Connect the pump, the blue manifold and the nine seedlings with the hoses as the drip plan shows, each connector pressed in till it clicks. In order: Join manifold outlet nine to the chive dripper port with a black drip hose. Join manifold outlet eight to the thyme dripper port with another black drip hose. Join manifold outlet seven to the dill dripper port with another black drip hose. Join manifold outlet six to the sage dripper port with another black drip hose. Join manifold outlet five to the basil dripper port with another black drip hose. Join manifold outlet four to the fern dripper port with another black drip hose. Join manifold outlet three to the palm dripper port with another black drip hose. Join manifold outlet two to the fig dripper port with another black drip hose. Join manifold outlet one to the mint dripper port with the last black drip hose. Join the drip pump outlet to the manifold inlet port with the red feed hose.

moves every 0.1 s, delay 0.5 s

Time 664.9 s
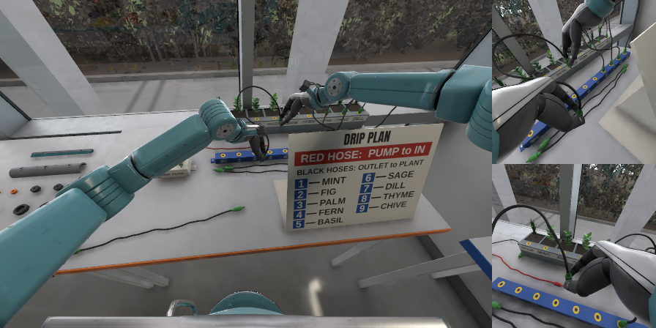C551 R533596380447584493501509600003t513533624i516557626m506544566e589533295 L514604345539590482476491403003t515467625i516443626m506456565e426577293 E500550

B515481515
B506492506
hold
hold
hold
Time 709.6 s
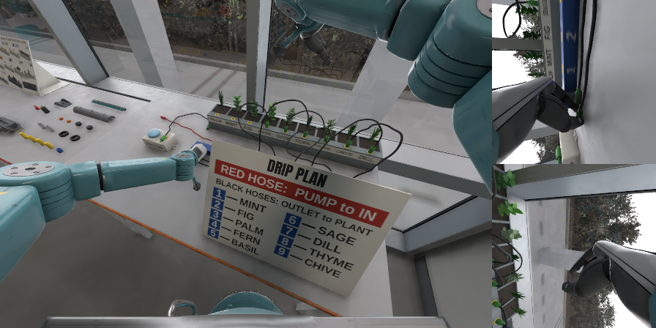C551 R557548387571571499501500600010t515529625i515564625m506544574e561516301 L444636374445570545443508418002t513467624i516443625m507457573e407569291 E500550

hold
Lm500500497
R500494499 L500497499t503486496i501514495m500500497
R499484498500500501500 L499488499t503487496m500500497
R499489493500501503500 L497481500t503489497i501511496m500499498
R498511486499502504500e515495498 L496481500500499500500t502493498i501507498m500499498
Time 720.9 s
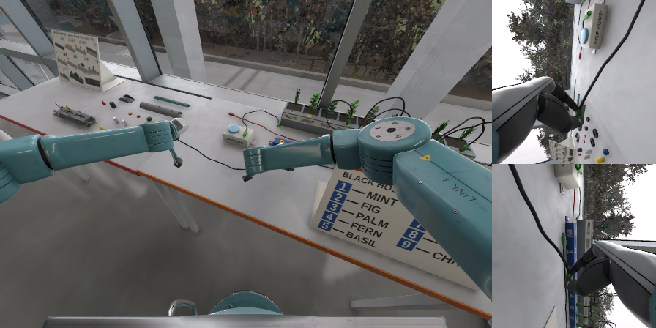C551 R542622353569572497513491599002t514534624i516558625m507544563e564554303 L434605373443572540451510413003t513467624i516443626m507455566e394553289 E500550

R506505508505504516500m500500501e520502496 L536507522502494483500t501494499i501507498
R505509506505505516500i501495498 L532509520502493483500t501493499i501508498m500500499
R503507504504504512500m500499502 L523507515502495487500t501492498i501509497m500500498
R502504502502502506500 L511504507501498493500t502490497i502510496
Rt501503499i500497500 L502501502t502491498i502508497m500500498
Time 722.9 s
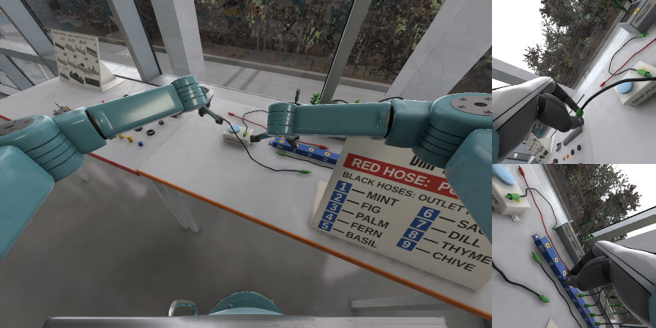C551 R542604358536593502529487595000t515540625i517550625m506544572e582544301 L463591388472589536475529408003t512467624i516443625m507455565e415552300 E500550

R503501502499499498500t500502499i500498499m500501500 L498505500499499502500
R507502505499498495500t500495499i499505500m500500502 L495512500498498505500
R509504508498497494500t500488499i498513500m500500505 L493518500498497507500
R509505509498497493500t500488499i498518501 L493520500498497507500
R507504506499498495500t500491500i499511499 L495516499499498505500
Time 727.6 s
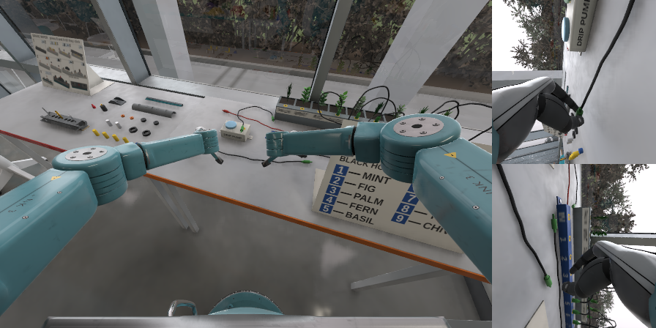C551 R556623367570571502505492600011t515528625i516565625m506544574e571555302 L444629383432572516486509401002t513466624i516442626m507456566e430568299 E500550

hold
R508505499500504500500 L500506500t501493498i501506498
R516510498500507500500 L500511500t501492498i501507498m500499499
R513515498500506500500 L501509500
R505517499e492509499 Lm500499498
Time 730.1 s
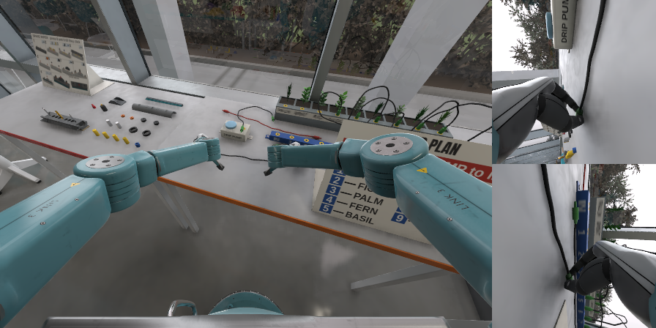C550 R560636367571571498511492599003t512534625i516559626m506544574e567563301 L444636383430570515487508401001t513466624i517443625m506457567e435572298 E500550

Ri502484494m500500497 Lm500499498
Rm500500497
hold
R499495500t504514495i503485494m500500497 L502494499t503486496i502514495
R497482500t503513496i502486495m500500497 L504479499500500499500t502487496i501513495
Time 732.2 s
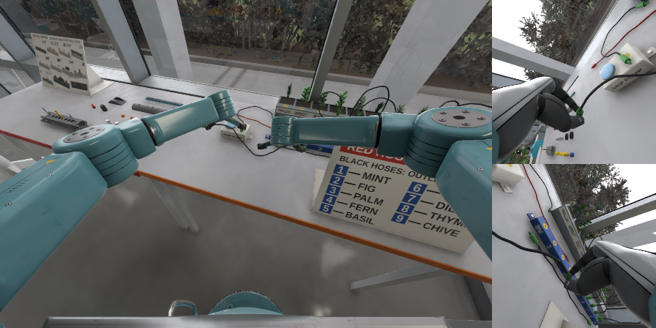C551 R550613363542591505531481593002t513534624i516558625m507544564e581550301 L466605387459590515509521403002t514467624i516442626m506456565e436559303 E500550

hold
hold
hold
B501502498
B503507492
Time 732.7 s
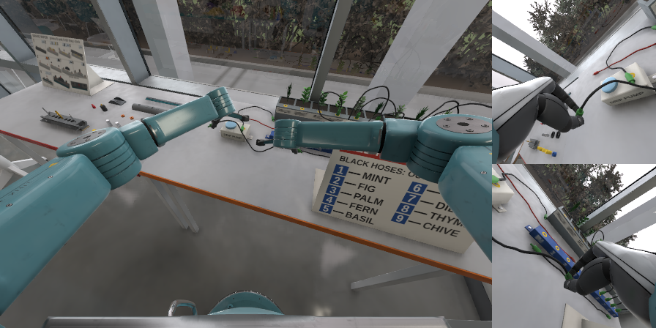C551 R547615364527596511540478589002t513534625i516558625m507544565e583552300 L469605390475595519519524405003t513467624i516442626m507456565e437560303 E500550

B506515482
Rt500507498m500500501 B510524473
B514532464
B517539456
B519544449
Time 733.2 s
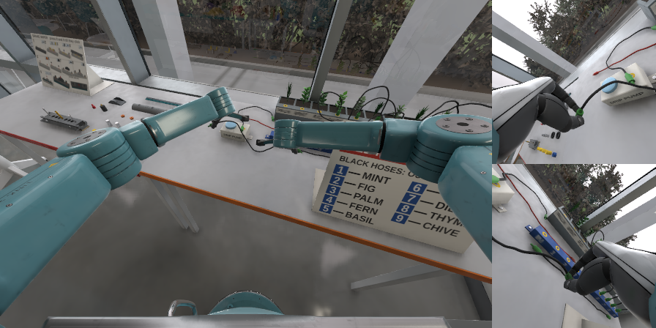C551 R547615364527596511540478589002t513534625i516558625m507544565e583552300 L469605390475595519519524405003t513467624i516443625m507456566e437560303 E500550

B522549443
B525554438
B527557434
B528559431
B528561429
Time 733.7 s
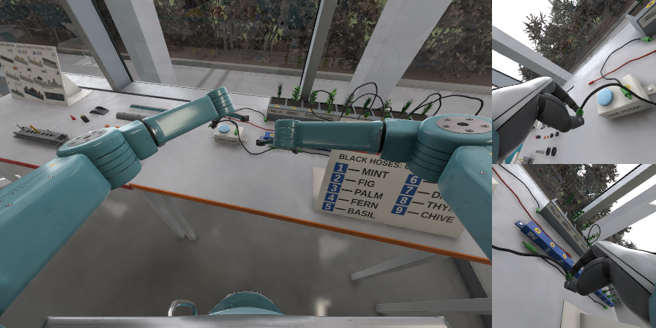C551 R547615364527596511540478589002t512534624i516558625m507544566e583552300 L469605390475595519519524405003t513467624i516443625m507456566e437560303 E500550

B528561429
B528560430
B528559431
B526557434
B524553439
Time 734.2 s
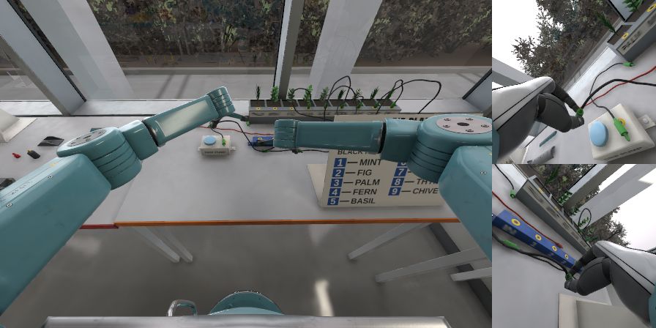C551 R547615364527596511540478589002t512534624i516558625m507544566e583552300 L469605390475595519519524405003t513467624i516443625m507456566e437560303 E500550

B522548445
B519542451
B516536458
B513530466
B509522474
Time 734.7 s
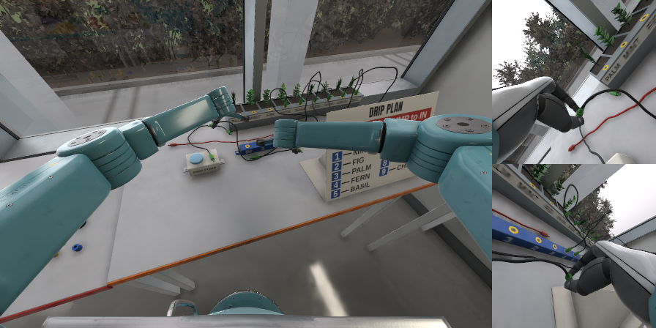C551 R547615364528596511540478589002t512534624i516558625m507544566e583552299 L470605390475595519519524405003t513467624i516443625m507456566e437560302 E500550

B505514483
B502506492
hold
Rt503506498i501495498
hold
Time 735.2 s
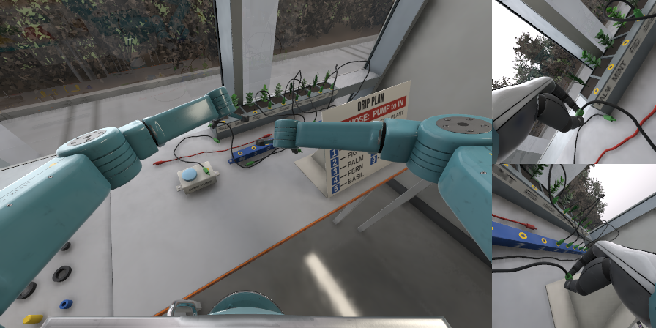C551 R547615364528596511540478589002t512534624i516558625m507544566e584552300 L470605390475595519519524405003t513467624i516443625m507456566e437560303 E500550

hold
hold
Lt501494498i500504499
hold
hold
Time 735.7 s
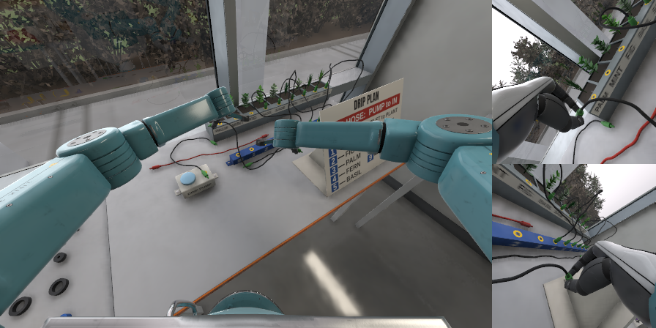C551 R547615364528596511540478589002t512534624i516558625m507544566e583552300 L469605390475595519519524405003t513467624i516443625m507456566e437560303 E500550

hold
R496501502503503506500 L500498503502497493500
R492502504506505512500 L500496506504495487500
R490502505508506515500 L498495507505494484500
R489500506508506515500 L496495507505493484500
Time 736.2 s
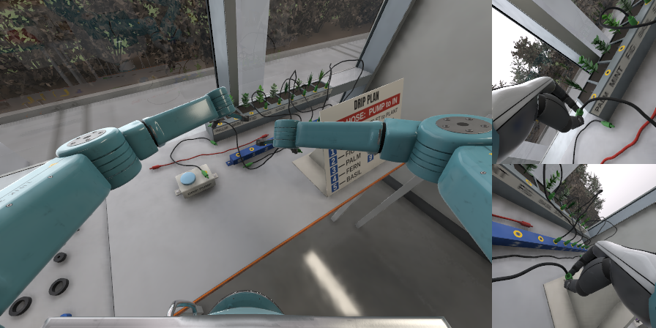C551 R547615364528596511540478589002t513534624i516558625m507544566e583552300 L469605390475595519519524405003t513467624i516442625m507456566e437560303 E500550

R489500508508506515500 L495494507505493484500
R490499509508506514500 L495493508505494484500
R492499509508507514500 L495494507504494484500
R493498511508506515500e502505498 L495494507504493484500
R494498512508506515500e502504498 L496494507505493484500
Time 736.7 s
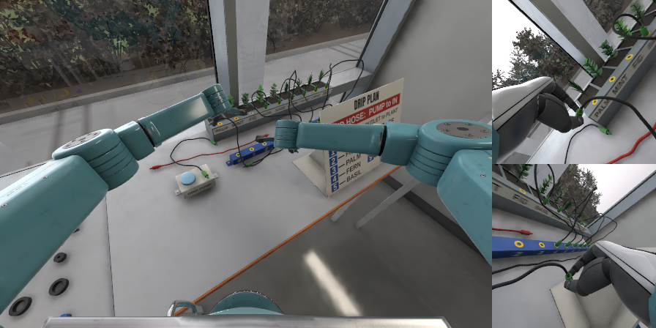C551 R544616366515597517548478585002t513534624i516558625m507544566e584554299 L470604392488597522528524407002t513466624i516442625m507456566e434561302 E500550

R496496514508506515500 L497494507505494484500
R497496516508506515500 L497495506505494484500
R499495518508506514500 L498495506505493484500
R502493520508506514500 L499496506504493484500
R504493523508506515500t501507499 L501498506504493484500e497504498
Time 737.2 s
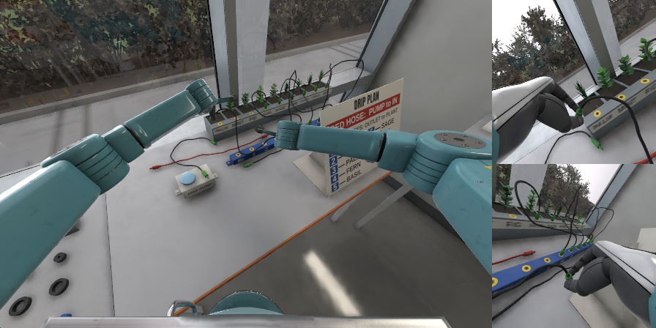C551 R538615371492595530563482575002t513534624i516558625m507544566e585558298 L468601396514595530546520414002t513466624i516442625m507456566e429563301 E500550

R505499525508507515500t501508498i501493498m500500499 L502504507504493484500
R504507524508506514500t501509498i501492498m500500498 L503513507504494485500
R501517518506504510500t501510497i501490498m500500497 L503521506503495489500
R499522511504503507500t501511497i501489497e488511500 L503523504503497493500
R498516505t502512496i502488496e491506500 L503516502
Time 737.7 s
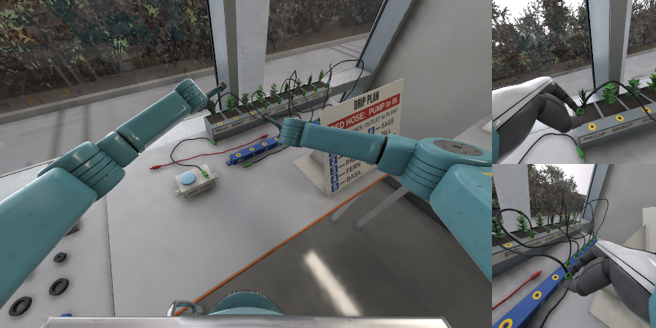C551 R536612381472585545575490565002t513534624i516558625m507544566e586562296 L468597400536584540561511422002t513466624i516442626m507456566e426567299 E500550

Rt502511497i502490496m500501499
Rt501507498i501494498 L500501500
Rt501506498i500495498m500500501
hold
Ri501494498m500499502
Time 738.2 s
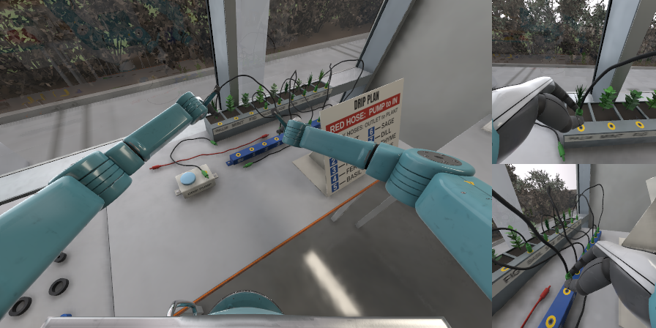C551 R537617392460571557582500557002t513535624i516558626m507544564e581567296 L470604403550571549570500429002t513466624i516442626m507456566e428571297 E500550

hold
hold
hold
hold
hold
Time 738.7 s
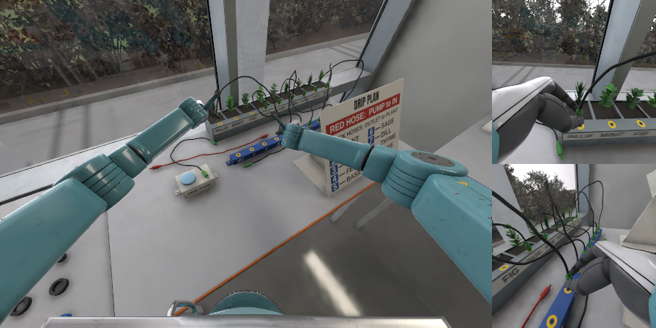C551 R537618392459571558582500557002t513535624i516559626m507545564e580568296 L470606403550571550570500429002t513466624i516442626m507456566e429572297 E500550

hold
hold
R499505504501500501500t501507498i501492498m500500501 L502505503502500497500t500494499i501507498
R497510507502500503500t501508498i501491497m499500500 L504511506505500495500t500493498i501509497m500500499
R497512506m500501499 L503513506t500492498m500500498
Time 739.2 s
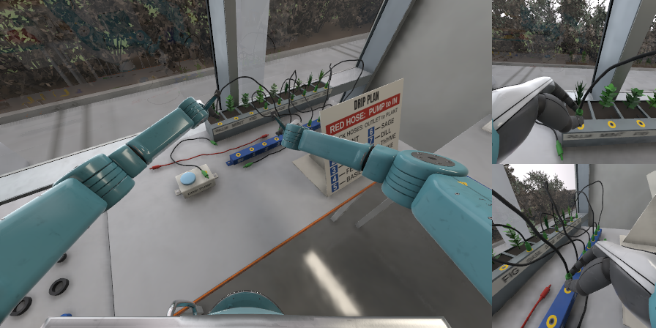C551 R537618392460571558582500557002t513535624i516559626m507544565e580568296 L470606403550571550570500429002t513466624i516442626m507456566e429572297 E500550

R498509504m500501498 L501510503502499499500
R500507501t502509498 L501508501m500499498
R500507500 L501507500501500499500
R500506500 L500506500
R500506500 L499506500
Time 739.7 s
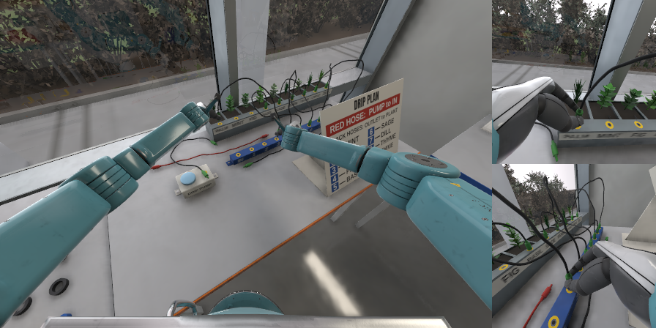C551 R536621394458569559582501557002t513535624i516558625m506544565e579569296 L471609405553567552570500429002t512466624i516443625m507456565e431573297 E500550

R500507500t501511496i502491497m500500499 L499507500
R500508500t501513496i502489497 L499507500t502490497i502510497
Rt501515495i502487496 L500507500t502488496i502511496
Rt500516495i502485495 Lt502486496i502512496
Rt500517494i502483493 Lt502484495i502514495
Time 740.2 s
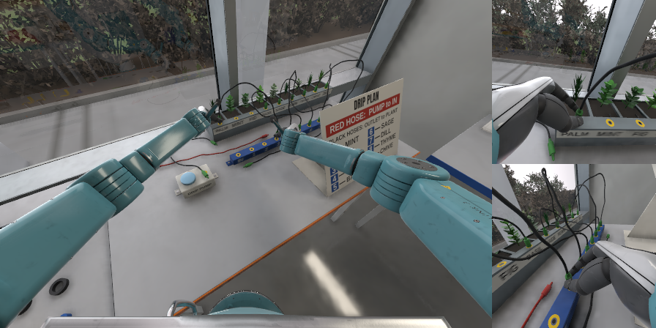C550 R536624395458568560582501557002t513534624i516558625m507545564e576571296 L472612406554565554570501429002t512466624i516443625m507455563e433575297 E500550

Rt501518494i503482493 L500504501t502483494i502516494
Lt503490497i501510496
Rt500518493 Lt504489496i502511495
Lt502506502i499495502m500502505
Rt504512495 Lt502501502i500498502m500502511
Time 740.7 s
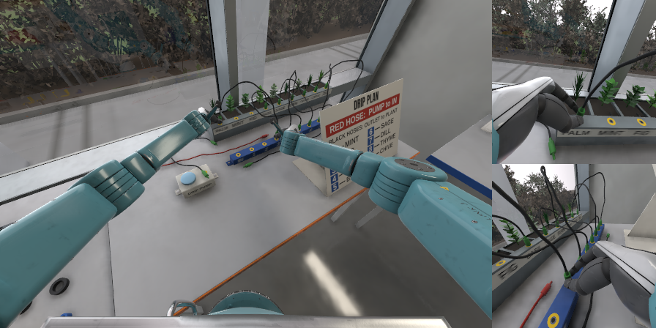C550 R536625395458568560582501557001t514536624i516558626m507545563e575572296 L471613406554565554570501429001t513465624i516444625m507455563e433575296 E500550

Li500499502
Rt503498502i499501502m499498512 Lt501497501i500502501
Rt502499502 Lt500496500
Ri499499501 Lt501494498i501507498
Rt501503501m500501503 Lt501487495i502514495m500500497
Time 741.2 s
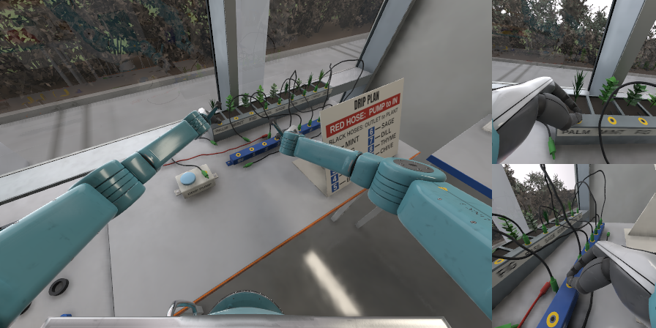C551 R536626395458569559582501557000t512542622i518551624m507545563e575572295 L471614406554565554570501429000t514461623i517448624m507456566e434575296 E500550

Rt502505499i501494498m500501500 Lt501495498i501505498
Rt502513496i502486495m500500497 Lm500500497
Rt501505498i501495498 Lt501496499i501501499m500500497
Rm500500497 Lt500496499m500500499
Rt501503499i500499500m501500497 Li500499500m500500501
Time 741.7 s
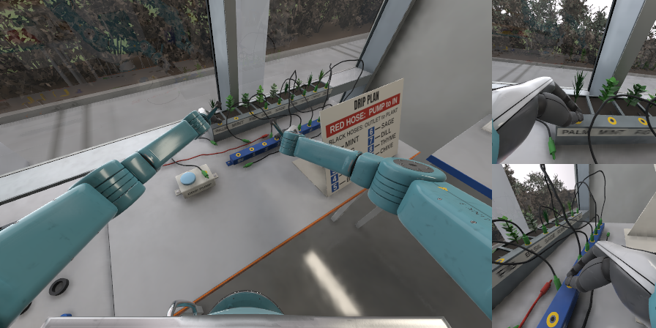C551 R536626395458569559582501557000t514540624i517552626m506543574e575572295 L471614406554565554570501429000t515460624i517449625m507457574e434575296 E500550

Rt501503499i500502500m500500499
Rm500500501 Lm500500502
Rt501505499i501500500m500500503 Li500499500
Rt501504499 Lt501496499m500500501
Ri500501500 Lt500496499m500500501
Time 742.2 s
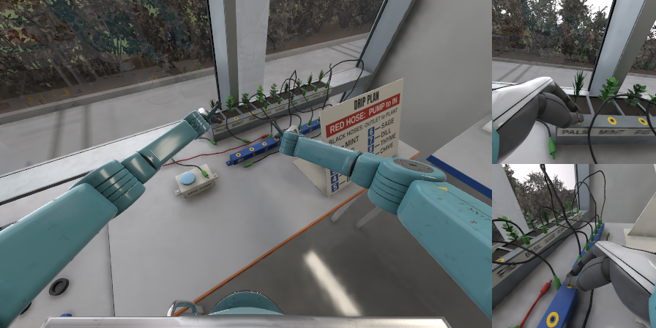C551 R536626395458569559582501557000t514539625i517549625m506544571e575572295 L471614406554565554570501429000t515462625i518451625m507457570e434575296 E500550

Rt501503499m500500501 Li500498500
Lt500497499
Rm500500501
hold
hold
Lt500496499
Li500499500
Ri500502500
Lt500497499
Li500498500
hold
Rt501503499
Li500499500
hold
hold
Lm500500499
hold
Rm500500499
hold
hold
Li500498500
hold
hold
hold
hold
hold
hold
hold
hold
hold
hold
hold
hold
Rt500503499
hold
hold
Ri500502500
hold
hold
hold
Li500498500
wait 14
Lt500498498
Li500497500
Lt500497499i500498500
Lt500495499i500499500m500500499
Lm500500498
Lm500500497
hold
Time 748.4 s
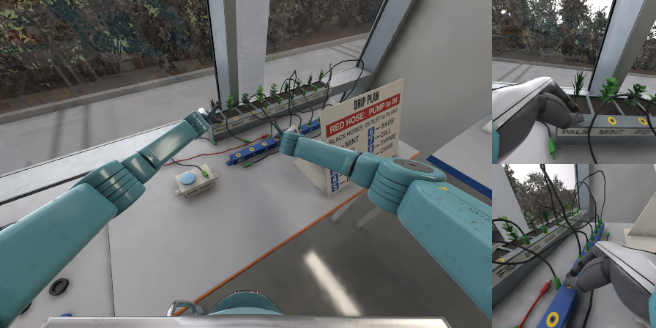C551 R536626395458569559582501557000t514538625i518550625m506543573e575572295 L471614406554565554570501429000t514462624i518451625m507457572e434575296 E500550

Lt500496499
hold
Lt500497499
Li500498500
Li500498500
Li500498500
Ri500503500
Li500499500
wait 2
Ri500502500 Li500498500
Li500498500
Li500498500
Li500498500
Li500498500
Li500498500
Li500498500
Li500498500
Li500498500
Li500498500
Li500498500
Li500498500
Li500498500
Li500498500
Li500498500
Li500498500
Li500498500
Li500498500
Li500498500
Li500498500
Lt500497498i500498500
Li500498500
Li500498500
Li500498500
Li500498500
Li500498500
Li500498500
Li500498500
Li500498500
Li500498500
Li500498500
Li500498500
Li500498500
Li500498500
Li500498500
R500497499i500503500 L498497499
R502486495t501498499i500507501 L492486494t500503500i500492501m500500501
R503475490t500491500i499514502m500500501 L484476487t500513501i499482502m500500504
R501471482t501488500i498520502e527487498 L479474476t500518501i499475502m500500505e456504488
R499474477t500490500i498515500e526488497 L477478468t500514501i497479500m500500504e453504483
R498479477i498507498m500500501e521492495 L479484467i498490499
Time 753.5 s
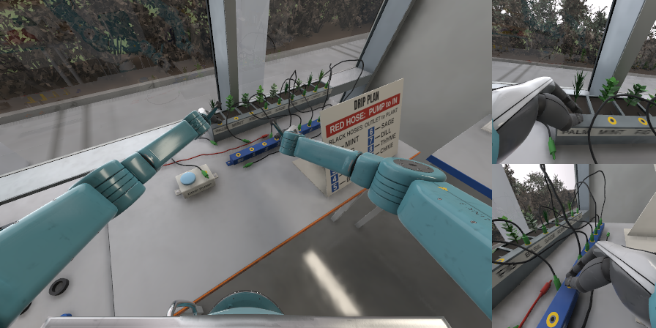C551 R536626395458569559582501557000t514539624i518550625m506543573e575572295 L471614406554565554570501429000t514462623i519451625m507457569e434575296 E500550

R498483480t500499500e516495495 L483487471t500501500i498499499
R498487484e511496497 L487491477t501499500i499502499
R498491488e508497498 L491493484
R499496494t500501500e504498499 L495497492
Li500501500
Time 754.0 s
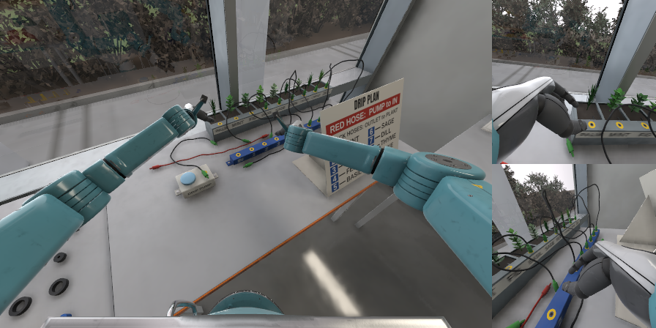C551 R536614386458568560582501557012t514528624i516566627m506543574e586568294 L462603395553565554571501429021t514478624i517427627m507457573e416577291 E500550

L500500500t500499500
R500500500
Rt501499500i500502500 Lt500499500i499501499
R498499500501501500500t501494500i500506500 L496498498499501504500
R496499500501503499500t500495500 L490496496497503509500i500501500
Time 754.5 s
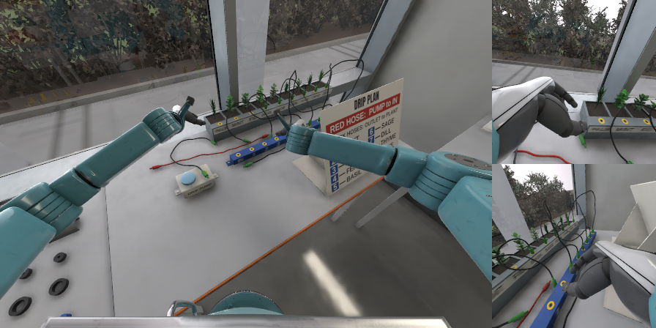C551 R535608380458568559582501557012t515527624i515566626m506543574e591566292 L457599386553565554570501429020t515478624i515428626m507457574e405578285 E500550

R494499500501504498500t500496500 L485493493495505511500
R493498500502505498500 L481492491494505512500
R493498500502506498500 L480492491494505513500
R492498500502506498500 L480491491495505513500
R494499501502505498500 L485493493496503509500
Ri500499500
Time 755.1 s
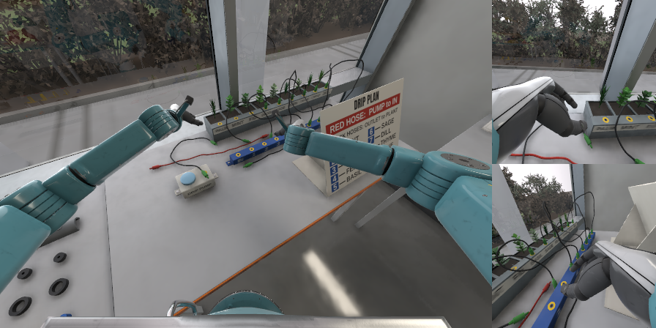C551 R534608380460568561584500555019t515523624i516572626m506543574e590566293 L454598384549571550568504427019t515477624i515430625m507457574e403576285 E500550

L499500500499501501500
R501500500
hold
B500500502
B501499513
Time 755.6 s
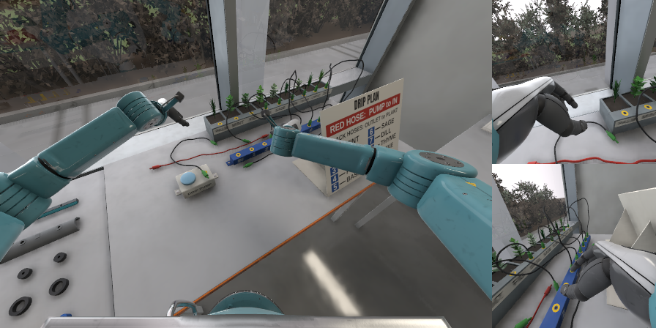C551 R531607381468567567588495547020t515523624i516572626m506543574e583568295 L445594380538583541561511422018t515477624i515430626m507457574e396570284 E500550

B502498530
L499500500 B503498545
B504498552
B504498550
L501500500 B502498539
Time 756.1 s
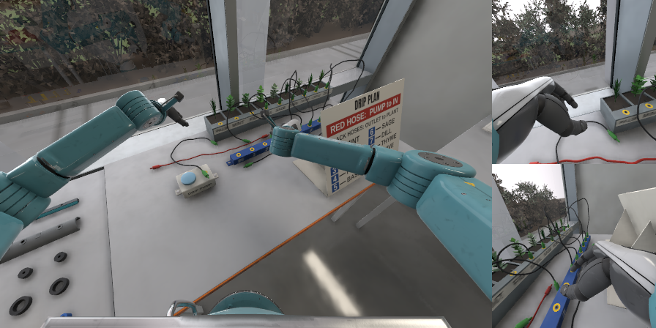C551 R531607381468567567588495547020t515522624i516572626m506543574e583568295 L444594380538584540560510421018t515477624i515430626m507457574e396569285 E500550

B501499521
hold
hold
hold
hold
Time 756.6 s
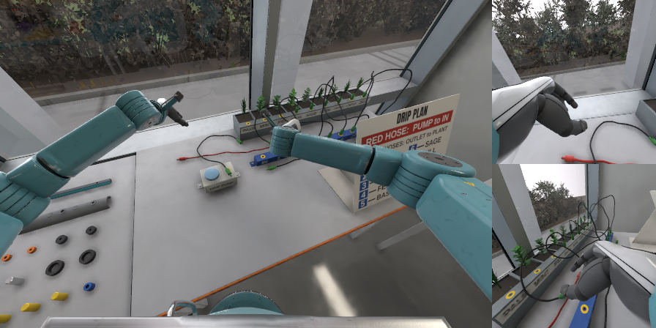C551 R531607380468567567588495547020t515522624i516572626m506543574e584568294 L444594380538584540561510421018t515477624i515430626m507457574e397569285 E500550

hold
hold
L498499499500500501500
R497500501500502499500 L490496496497502506500
R494500502501504498500 L481492493495505512500
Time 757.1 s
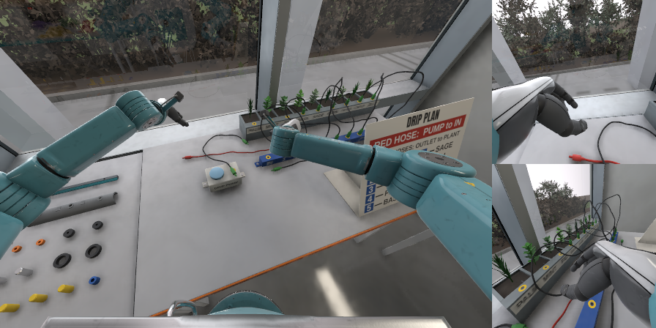C551 R531607380468567567588495547020t515522624i516572626m506543574e583568295 L444594380538584540561510421018t515477624i515430626m507457574e396569284 E500550

R493500504501503498500 L476490492494506515500
R494502504500502498500 L476490493493506516500
R495503505500502498500 L477490494493506516500
R496504506500501498500 L477491495493506516500
R496504507499500498500 L477491495493506516500
R497504507498499498500 L478491496493506516500
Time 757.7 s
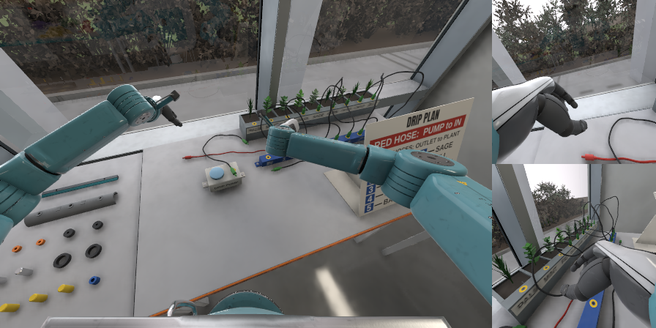C551 R530607381472567568590493544020t515522624i516572626m506543574e580568296 L439592378529589535555514418018t515477624i515430626m507457574e394567284 E500550

R498505508498498499500 L479491497493506516500
R499506508498497499500 L479492497493506516500
R499506508498497499500 L478491498493506516500
R499505507498496499500 L478491497493506516500e497486501
R499505507497495499500 L477492497493506516500
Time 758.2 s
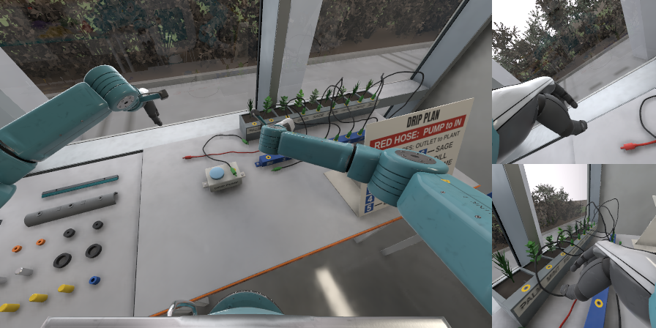C551 R528609384475569568590490543020t515522624i516572626m506543574e574568297 L426588374505598521541518411018t515477624i515430626m507457574e390559284 E500550

R500505507496494499500 L476492497493506516500
R500505507496493499500 L475492496493506516500
R501505506496492499500 L474492496494506516500
R502505505495490499500 L473493496494506517500
R502504504494489499500 L472493495493506517500
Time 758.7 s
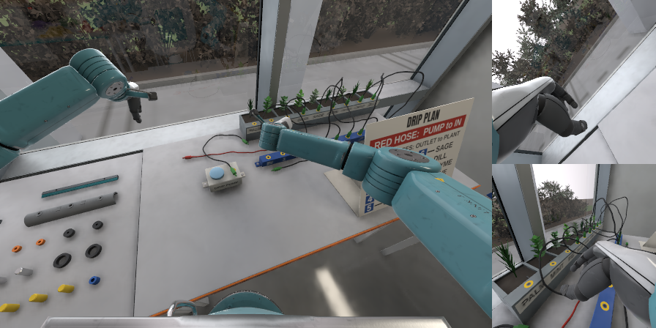C551 R527612388473572563587490548020t515522624i516572626m506543574e571568298 L413583372477597510526516405018t515477624i515430626m507457574e389552284 E500550

R502505504493487499500e509492501 L471494494493506516500
R502507504493486500500e508492501 L471494494494505515500
R498512506495488500500e499497501 L476500495494505514500
R495515507496491500500 L482504497495504512500
R495511505497495500500 L490504498497503508500
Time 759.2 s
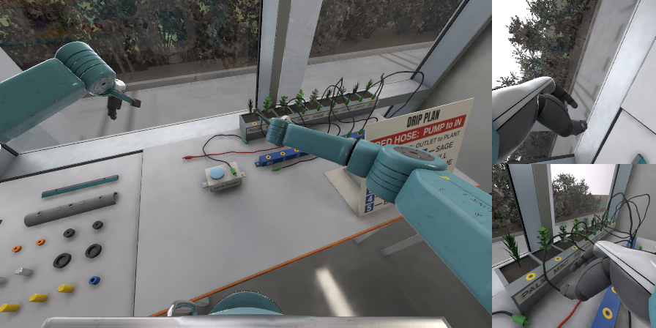C551 R527615391466578552578493562020t515522624i516572626m506543574e573567298 L398579370450586503511510401018t515477624i515430626m507457574e386548283 E500550

R498504502499498500500
L500500500
hold
hold
hold
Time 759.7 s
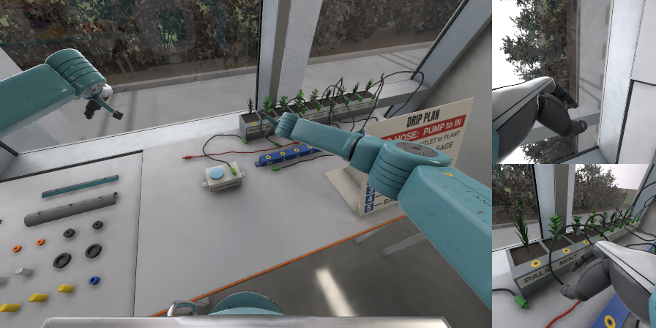C551 R526621393457583536564500577020t515522624i516572626m506543574e573565299 L384577367430572500500501400018t515477624i515430626m507457574e383546280 E500550

R497507503
R493514506
R491517507
R491516507
R493514506
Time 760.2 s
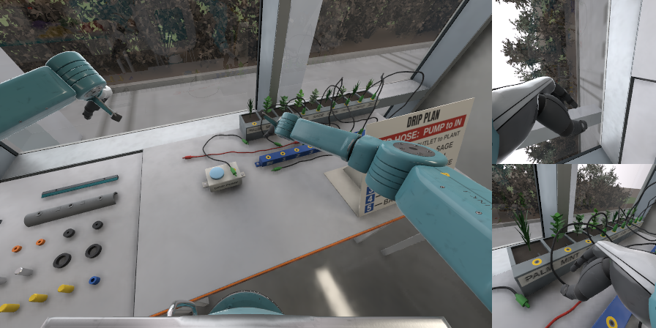C551 R526621393457583536564500577020t515522624i516572626m506543574e572565299 L384578367429571501499500400018t515477624i515430626m507457574e383546280 E500550

R494511505
hold
R499502501
hold
Rt500502500i499496500
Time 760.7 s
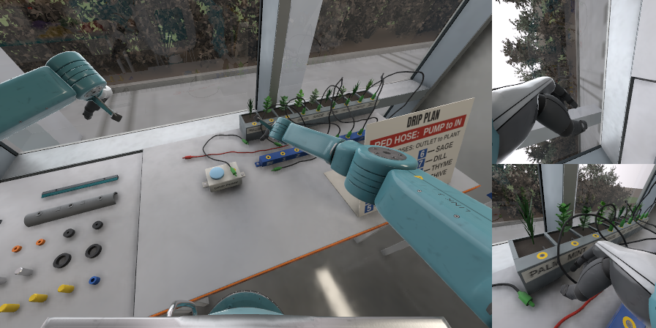C551 R522628397457583535563500577020t515522624i516572626m506543574e562568299 L384578367429571501500500400018t515477624i515430626m507457574e383546280 E500550

Rt500505500i499494500
Ri500494499
Rt500504500i501493499
Rt500504500i501494500
Rt500504500i500496500
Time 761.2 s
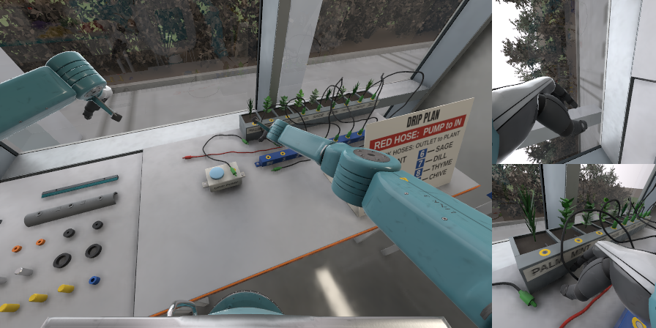C551 R521631398457583536564500577020t515522624i516571626m506543574e555569298 L384577367429571501500500400018t515477624i515430626m507457574e383546280 E500550

Rt500504500i500496500
Rt500504500i500495500
Rt500504500
Rt500504500i501495500
Rt500504500i501495500
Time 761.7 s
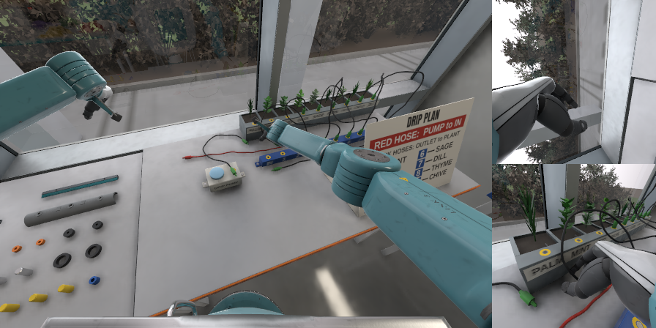C551 R521631398457583536564500577009t515529624i516562625m506543574e556569298 L384578367429571501500500400018t515477624i515430626m507457574e383546280 E500550

Rt500504500i501495500
Rt499504500i500495500
Rt499504500
Rt500504500
Rt500505500
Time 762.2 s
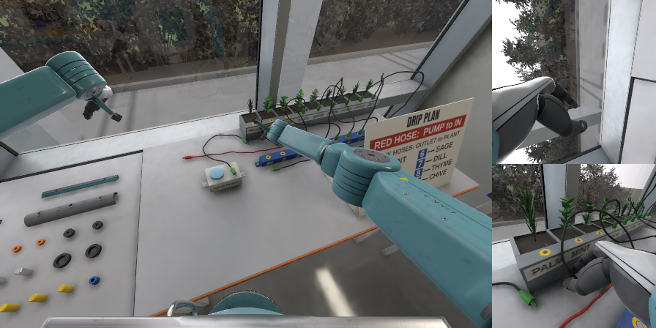C551 R521631398457583536564500577000t515534624i516556626m506543574e556569298 L384578367429571501500500400018t515477624i515430626m507457574e383546280 E500550

Rt501505499i501496499m500500499
Rm500500497
Rt501507497i502492497
Rt501511496i502489496m500500497
Rm500500497
